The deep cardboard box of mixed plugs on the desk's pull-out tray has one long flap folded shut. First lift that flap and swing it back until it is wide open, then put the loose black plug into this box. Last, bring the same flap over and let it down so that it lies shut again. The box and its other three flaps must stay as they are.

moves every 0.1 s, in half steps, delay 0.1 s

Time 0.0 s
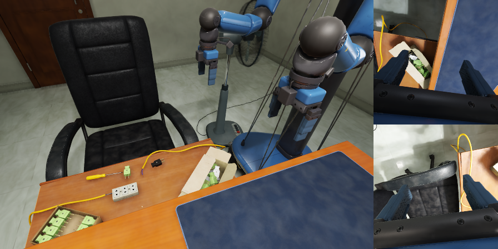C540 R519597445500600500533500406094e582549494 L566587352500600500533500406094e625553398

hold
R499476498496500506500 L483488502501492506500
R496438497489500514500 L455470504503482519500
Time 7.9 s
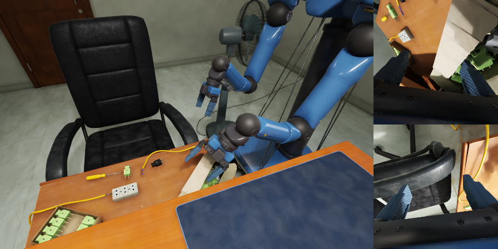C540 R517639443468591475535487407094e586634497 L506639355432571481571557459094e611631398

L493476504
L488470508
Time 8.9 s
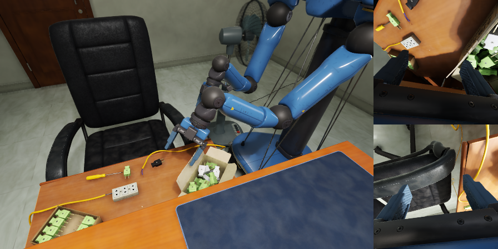C540 R517639443468591475535487407094e586634497 L489631365453583468584529453094e588617400

L469538518488500475500
L479538512487500478500
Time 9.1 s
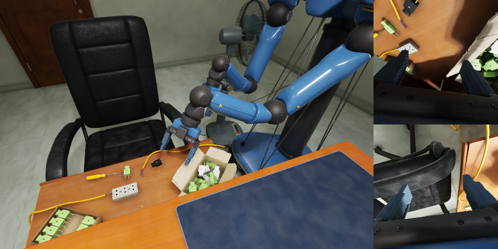C540 R517639443468591475535487407094e586634497 L484636367464586463586516452094e580609403

L488534508488500479500
L493528504488500481500
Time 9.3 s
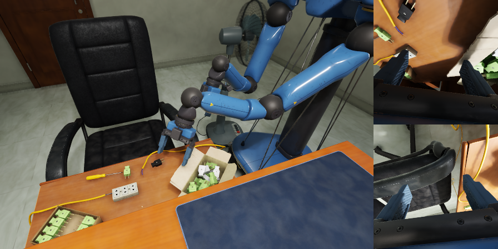C540 R517639443468591475535487407094e586634497 L483639368469586460587508452094e579607404

L496516502494500487500
hold
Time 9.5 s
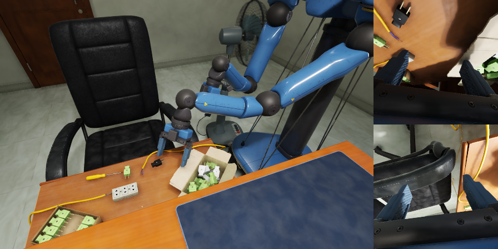C540 R517639443468591475535487407094e586634497 L482642369476587456588500452094e575603405

hold
L502500499
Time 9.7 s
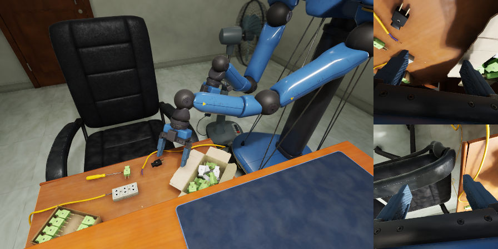C540 R517639443468591475535487407094e586634497 L482642369476587456588500452094e575602405

hold
hold
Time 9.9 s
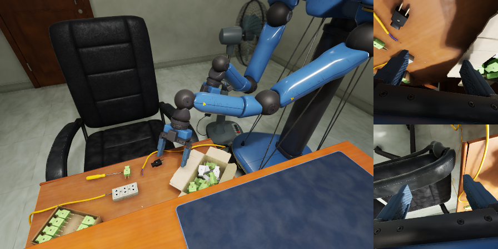C540 R517639443468591475535487407094e586634497 L482642368476587456587500452094e575603405

L484484512500514500460
L466472526500528500460
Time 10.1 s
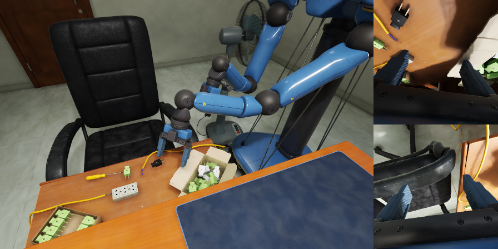C540 R517639443468591475535487407094e586634497 L482642369476587457587500450094e575603405

L456476533500536500460
L454490534500538500500
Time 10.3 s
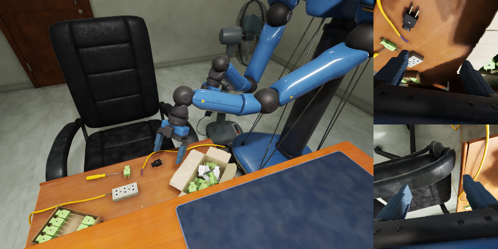C540 R517639443468591475535487407094e586634497 L477639372470587460580500440087e574601406

L457506535500538500470
L460520533501538502500
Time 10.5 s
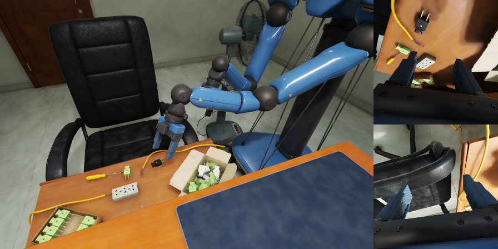C540 R517639443468591475535487407094e586634497 L472638376465587465570500429058e572599406

L470534526501538502500
L478544518500536500500
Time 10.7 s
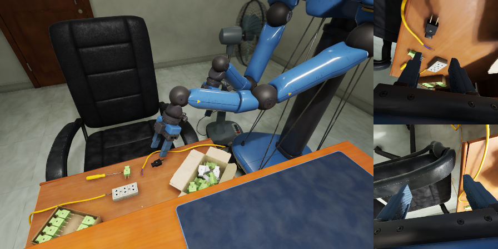C540 R517639443468591475535487407094e586634497 L468641379460587471559500419050e571597407

L486552512500532500500
L491552509501526502500
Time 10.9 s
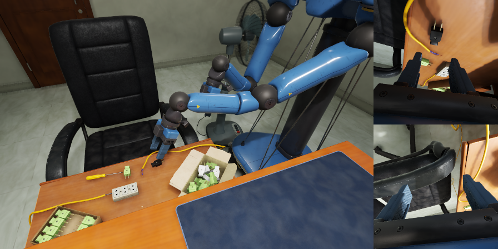C540 R517639443468591475535487407094e586634497 L466647381457587476548500412050e571597406

L497534504501514502500
hold
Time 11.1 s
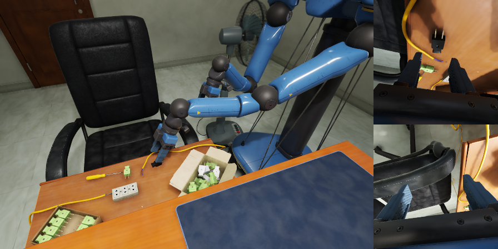C540 R517639443468591475535487407094e586634497 L465652382454587480540500409050e571597405

hold
hold
L500520500500488500492
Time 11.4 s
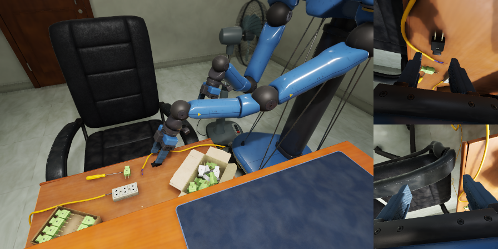C540 R517639443468591475535487407094e586634497 L465652382454587480540500408050e571598405

L499538498500476500500
L500538500500482500500
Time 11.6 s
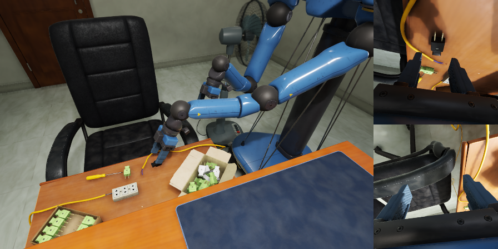C540 R517639443468591475535487407094e586634497 L465654381455587479543500410050e571597405

L500528500
L502516499
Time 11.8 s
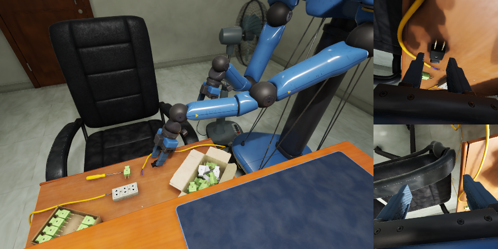C540 R517639443468591475535487407094e586634497 L465659381457587475550500413042e569594406

hold
hold
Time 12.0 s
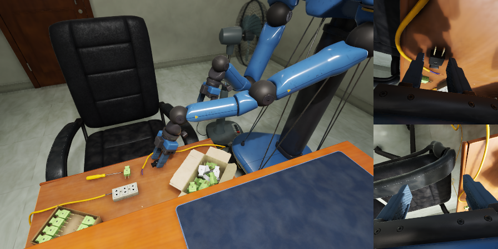C540 R517639443468591475535487407094e586634497 L465661381456586475550500413042e568593406

L501500502500500500460
L501500502500500500460
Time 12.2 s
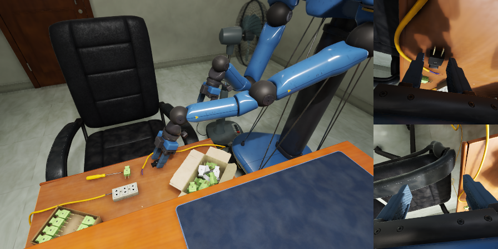C540 R517639443468591475535487407094e586634497 L465661381456586475550500413042e568593406

L500500500500500500460
hold
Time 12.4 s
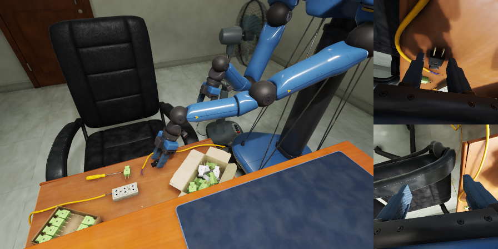C540 R517639443468591475535487407094e586634497 L465661381456586475550500413041e569593406

L500498500500500500465
hold
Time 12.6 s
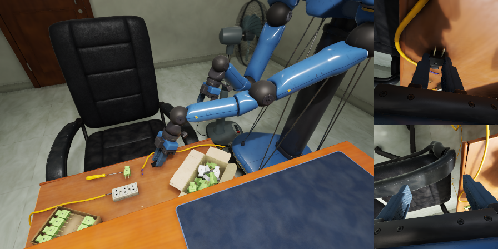C540 R517639443468591475535487407094e586634497 L465661381456586475550500414024e568593406

hold
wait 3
L504464496498502496500
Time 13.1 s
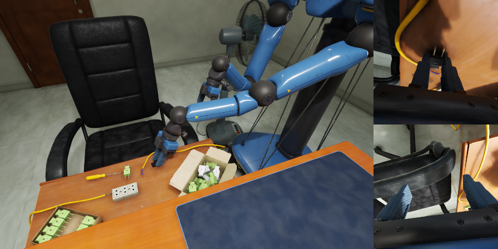C540 R517639443468591475535487407094e586634497 L465661381456587475550500413024e568593406

L513428491499504494500
L525414483500504491500
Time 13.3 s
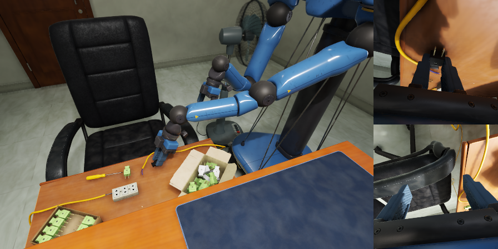C540 R517639443468591475535487407094e586634497 L466658381457587475550499413024e569594406

L539416474498506487500
L550424462497506486500
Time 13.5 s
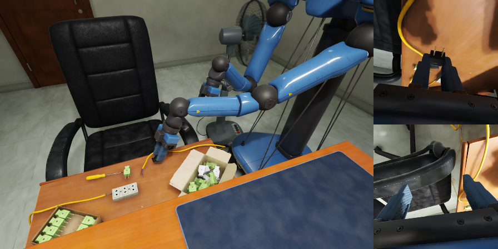C540 R517639443468591475535487407094e586634497 L469646379460588476547497412024e572598404

L560440455499506485500
L570458448499506485500
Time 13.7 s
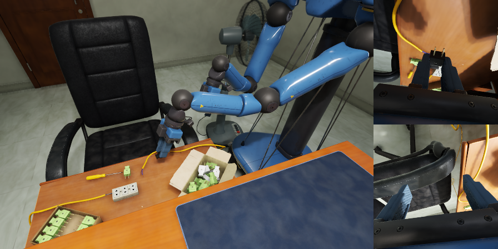C540 R517639443468591475535487407094e586634497 L474640376463590476546495411024e573600403

L578474441497506486500
L581490438498506487500
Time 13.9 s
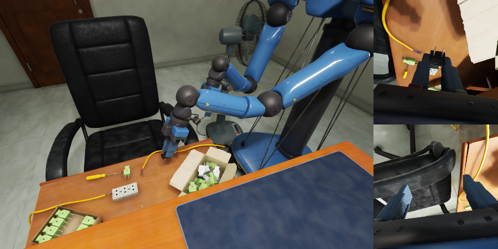C540 R517639443468591475535487407094e586634497 L481635370468592476543492410024e575602400

L581502438500506487500
L579510439499506485500
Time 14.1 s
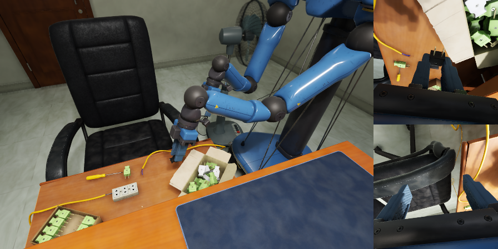C540 R517639443468591475535487407094e586634497 L490634364471593476540490409024e579606397

L575514443498506487500
L564516453497504490500
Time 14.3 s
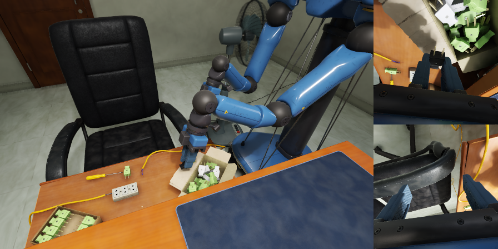C540 R517639443468591475535487407094e586634497 L498635357475594477537487408024e583610394

L548516465499502494500
L526508480
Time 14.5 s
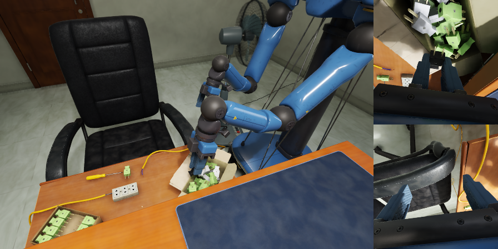C540 R517639443468591475535487407094e586634497 L506637352478595477535485408024e587613392

hold
L500500500
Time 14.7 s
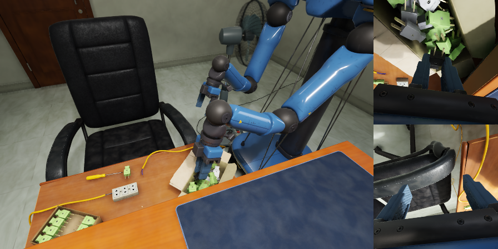C540 R517639443468591475535487407094e586634497 L509638349479595477535485407024e589614391

hold
L500502500
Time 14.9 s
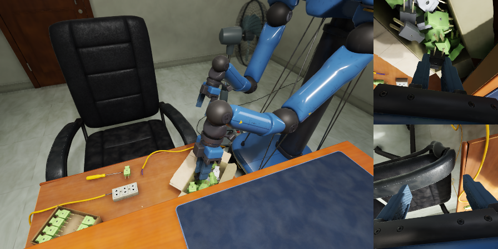C540 R517639443468591475535487407094e586634497 L509638349479595477535485407024e589614391

L504518500
L508536503
